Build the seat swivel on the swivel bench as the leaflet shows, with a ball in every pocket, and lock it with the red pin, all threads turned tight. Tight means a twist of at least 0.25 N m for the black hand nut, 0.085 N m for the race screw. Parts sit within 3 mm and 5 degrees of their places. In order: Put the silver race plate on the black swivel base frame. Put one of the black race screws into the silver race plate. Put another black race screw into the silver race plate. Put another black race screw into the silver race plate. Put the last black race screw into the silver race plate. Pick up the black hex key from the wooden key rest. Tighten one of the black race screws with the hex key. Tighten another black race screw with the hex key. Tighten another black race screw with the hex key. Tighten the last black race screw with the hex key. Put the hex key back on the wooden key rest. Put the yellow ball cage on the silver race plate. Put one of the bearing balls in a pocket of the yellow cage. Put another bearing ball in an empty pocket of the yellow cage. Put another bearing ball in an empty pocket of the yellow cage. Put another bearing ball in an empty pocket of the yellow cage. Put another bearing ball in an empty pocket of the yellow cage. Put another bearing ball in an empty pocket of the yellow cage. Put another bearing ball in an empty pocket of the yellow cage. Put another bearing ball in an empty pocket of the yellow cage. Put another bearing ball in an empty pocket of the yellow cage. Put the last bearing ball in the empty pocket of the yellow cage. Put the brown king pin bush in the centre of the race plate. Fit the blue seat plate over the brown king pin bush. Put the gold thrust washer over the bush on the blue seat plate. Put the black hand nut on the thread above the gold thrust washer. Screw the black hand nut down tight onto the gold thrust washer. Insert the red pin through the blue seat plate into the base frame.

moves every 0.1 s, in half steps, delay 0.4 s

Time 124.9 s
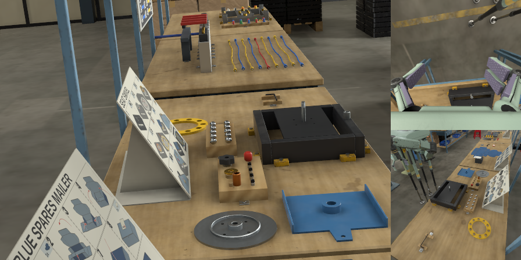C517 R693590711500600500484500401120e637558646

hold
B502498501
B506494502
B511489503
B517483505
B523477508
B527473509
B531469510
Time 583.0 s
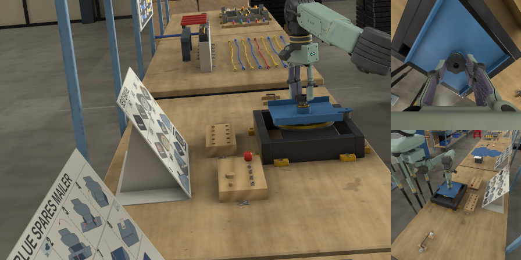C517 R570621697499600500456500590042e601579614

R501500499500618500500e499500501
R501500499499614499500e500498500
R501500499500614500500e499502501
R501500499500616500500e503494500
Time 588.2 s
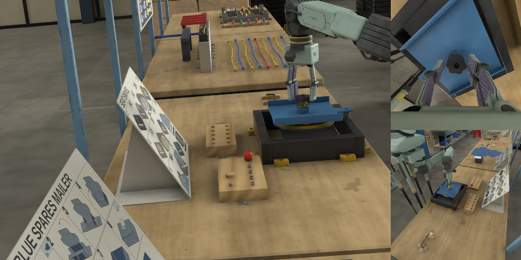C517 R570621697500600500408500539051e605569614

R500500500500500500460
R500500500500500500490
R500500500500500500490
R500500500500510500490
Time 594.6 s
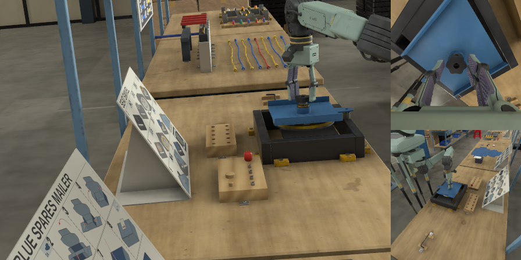C517 R571622697499600500408500540051e605570614

R500500500500500500460
R500500500500502500460
R500500500500502500490
R500500500500500500490
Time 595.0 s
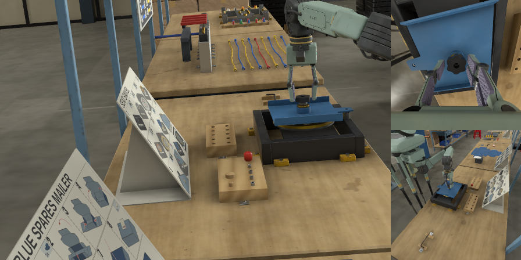C517 R571622697500600500402500520043e605570614

R500500500500508500490
R500500500500548500500e486528498
R500500500500592500500
R500500500500612500500
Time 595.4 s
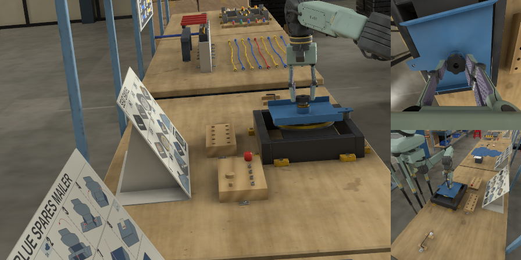C517 R570622697500600500402500521042e605570614

R500500500500616500500e486532501
R500500500500618500500e492520500
R501500499500616500500e500500500
R501500499500618500500e500500500
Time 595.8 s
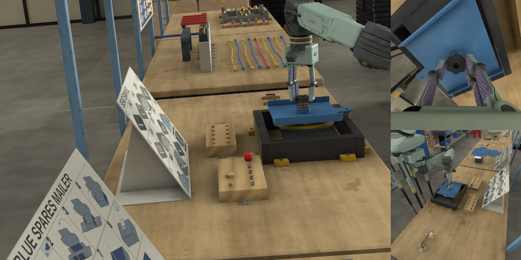C517 R570622697499600500428500570042e602577614

R501500499500616500500e503496500
R501500499500614500500e499504501
R501500499500616500500e500500500
R501500499499616499500e500498500
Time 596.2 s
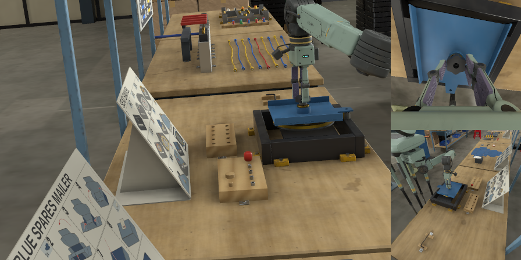C517 R570622697499600500509500600042e601579614

R501500499499616499500e500498500
R501500499500616500500e504494498
R501500499500618500500e499502501
R501500499500616500500e499500501
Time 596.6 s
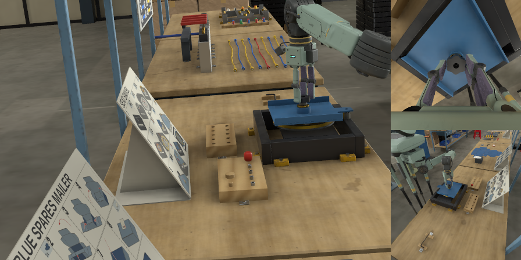C517 R570622697500600501582500558042e601579614

R501500499499618501500e499500501
R501500499499616501500e501494501
R500500497500614500500e501496501
R500500497500618500500e503494500
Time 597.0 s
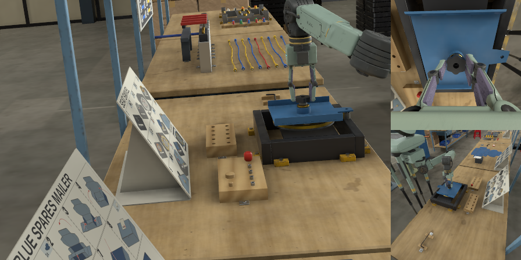C517 R570622697500600501597500475042e601580614

R500500497500618500500e497506500
R501500499500616500500e500504497
R501500499500616500500e504494498
R501500499501618501500e501502499
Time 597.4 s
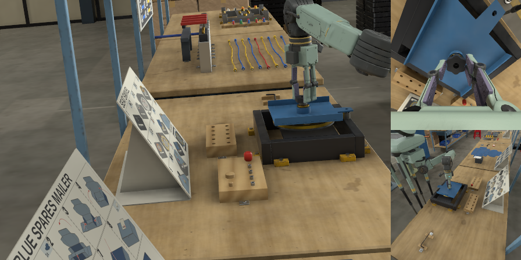C517 R570622697501600500543500410042e601579614

R499500499501608501500
R499500499500566500500
R500500500500524500500
hold
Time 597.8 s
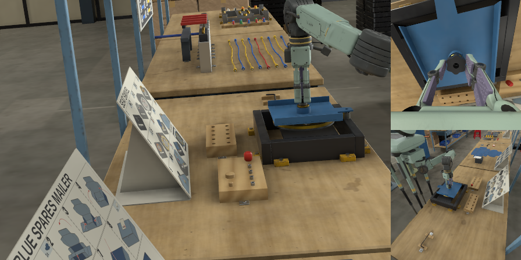C517 R571622697500600500458500409042e600579614

hold
R500500500500500500510
R500500500500500500509
hold
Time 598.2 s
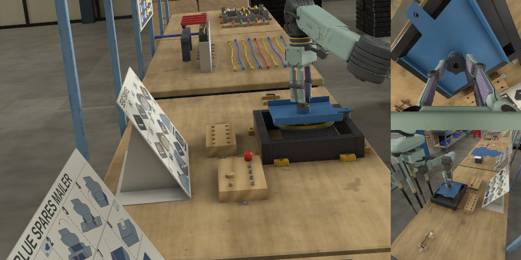C517 R571622697500600500433500426042e599583614

hold
R500500500500490500500
R500500500500450500500
R499500499500408500500e521456497
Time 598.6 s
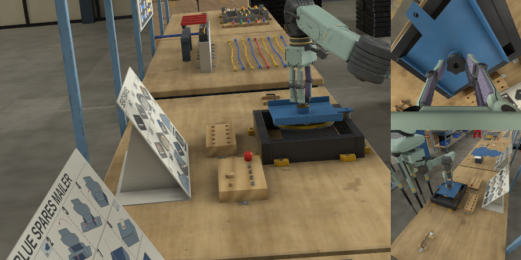C517 R571622697500600500433500426051e599583614

R500500500500390500500
R500500500500386500500
R500500500500384500500e514472499
R500500500501386501500e508486500
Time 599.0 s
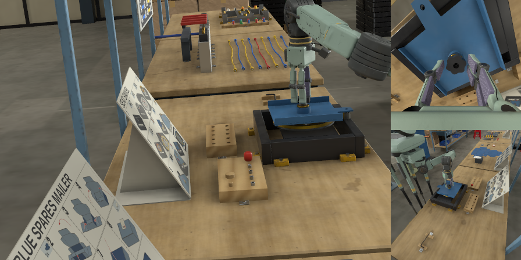C517 R570622697500600499473500404051e601578614

R500500500501382501500e501500499
R499500499500384500500e501500499
R499500499500382500500e500500500
R500500500500384500500e500502500
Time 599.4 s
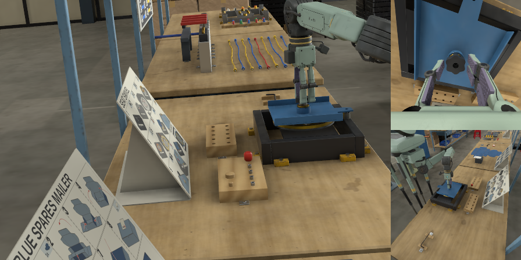C517 R570622697500600500556500417051e605571614

R500500500500386500500e503496500
R500500500500384500500e501500499
R500500500500386500500e497504500
R500500500500384500500e500502497
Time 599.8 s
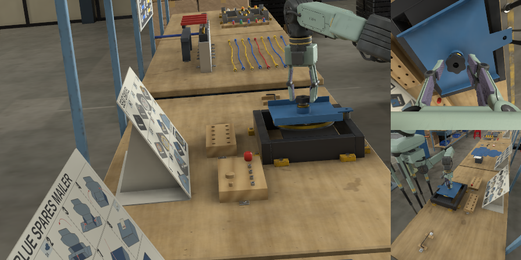C517 R570622697500600500598500479051e605571614

R500500500500384500500e499504499
R501500499500382500500e503496500
R500500500500382500500e500500500
R500500500500382500500e501498501
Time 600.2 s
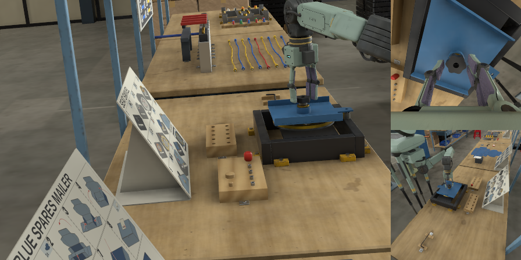C517 R570622697500600500579500561051e605571614

R500500500500384500500e501498501
R501500499500386500500e500500500
R501498499500384500500e500500500
R500500500500384500500e496504502
